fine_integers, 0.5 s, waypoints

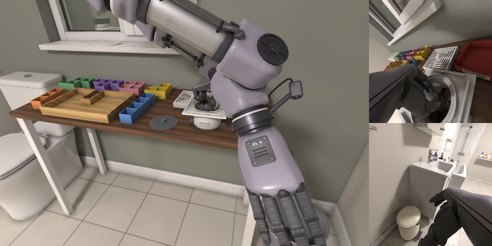R 606 -69 133, 41 15 -90, 35 -94 0, 96, tips 15 -12 123, 26 105 124, 5 106 125, -16 106 122, -40 102 103. L 302 331 74, 0 1 -100, 90 -43 0, 17, tips 13 -29 124, 22 -61 125, 5 -62 126, -12 -43 56, -28 -40 51. Base. Camera 553 -344 427, -40 76 -51, 90 44 -3
60558,-6894,13331,-29423,-5242,-6729,9600,1500,-1206,12306,2592,10543,12444,500,10633,12532,-1610,10618,12174,-3972,10202,10319,30247,33086,7397,-26542,-16679,-24,1710,1322,-2932,12395,2166,-6058,12501,500,-6227,12582,-1176,-4267,5573,-2775,-4018,5086,0,0,0

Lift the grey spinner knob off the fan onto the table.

60564,-6883,13345,-29417,-5249,-6731,9600,1499,-1201,12307,2592,10539,12445,500,10631,12533,-1610,10615,12175,-3972,10200,10320,29508,33192,10312,-29618,-10363,-56,219,1912,-6082,11148,2066,-4458,11901,500,-4474,11733,-1165,-4272,5565,-2754,-4025,5080,-14,13,2
